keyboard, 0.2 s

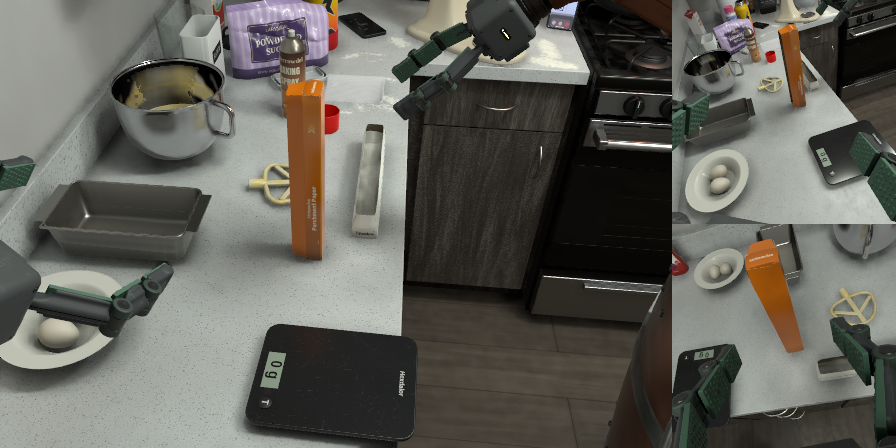R 102 427 820, -74 67 4, 5 0 100, 96. L -199 347 421, 28 41 87, 80 39 -45, 138. Camera 739, 1 64 77, 100 -1 0

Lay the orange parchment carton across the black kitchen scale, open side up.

R> a36 f4 s2 l3
